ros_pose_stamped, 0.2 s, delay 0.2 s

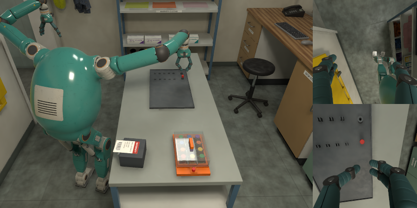R 407 -631 972, -3 -9 -100, 28 -96 8, 21, tips 0 -19 145, 12 18 147, -12 18 147. L 376 355 1126, 0 0 -100, 0 -100 0, 126, tips 0 75 145, 12 -74 147, -12 -74 147. Base. Camera -1041 -847 1772, 77 22 -61, 27 -96 0
right_pose: {position: {x: 0.4065, y: -0.6313, z: 0.9723}, orientation: {x: 0.989, y: 0.140, z: -0.021, w: 0.044}}
right_gripper: {position: 0.0206}
right_thumb: {thumb_x: 0.0000, thumb_y: -0.0195, thumb_z: 0.1454}
right_index: {index_x: 0.0115, index_y: 0.0183, index_z: 0.1466}
right_middle: {middle_x: -0.0115, middle_y: 0.0182, middle_z: 0.1469}
left_pose: {position: {x: 0.3756, y: 0.3548, z: 1.1258}, orientation: {x: 1.000, y: 0.001, z: 0.000, w: 0.000}}
left_gripper: {position: 0.1261}
left_thumb: {thumb_x: 0.0000, thumb_y: 0.0751, thumb_z: 0.1455}
left_index: {index_x: 0.0115, index_y: -0.0741, index_z: 0.1465}
left_middle: {middle_x: -0.0115, middle_y: -0.0741, middle_z: 0.1465}
base: {forward: 0.0000, left: 0.0000, turn_left: 0.000}

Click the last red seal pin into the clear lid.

right_pose: {position: {x: 0.4563, y: -0.6128, z: 0.9304}, orientation: {x: 0.988, y: 0.148, z: -0.024, w: 0.044}}
right_gripper: {position: 0.0203}
right_thumb: {thumb_x: 0.0000, thumb_y: -0.0193, thumb_z: 0.1454}
right_index: {index_x: 0.0115, index_y: 0.0183, index_z: 0.1467}
right_middle: {middle_x: -0.0115, middle_y: 0.0178, middle_z: 0.1468}
left_pose: {position: {x: 0.3756, y: 0.3548, z: 1.1257}, orientation: {x: 1.000, y: 0.001, z: 0.000, w: 0.001}}
base: {forward: -0.0002, left: 0.0000, turn_left: 0.000}
